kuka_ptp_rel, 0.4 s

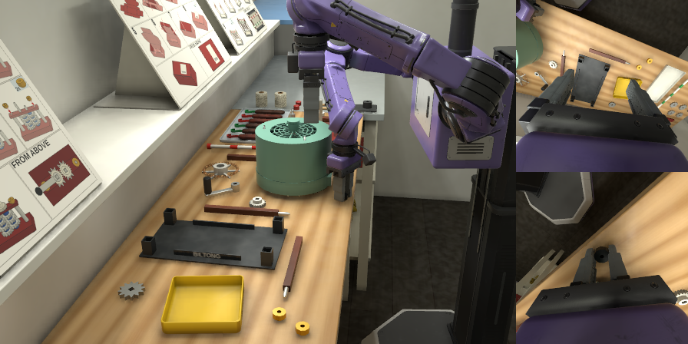R joints 101 0 72 100 74 84 -69, 347 103 17, 0 0 -100, 62 79 0, 26. L joints 155 61 52 90 60 146 146, 443 385 352, 0 0 -100, 0 100 0, 94. Torso joints 728. Base. Camera 471 1472 704, 7 -91 -41, -100 -6 -3

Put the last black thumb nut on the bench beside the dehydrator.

R: PTP_REL {A1 -0.04, A2 0.10, A3 -0.08, A4 0.02, A5 -0.06, A6 -0.07, A7 -0.04}
R: GRIP(39.6)
L: PTP_REL {A1 -0.05, A2 -0.05, A3 0.01, A4 -0.06, A5 0.02, A6 -0.02, A7 0.00}
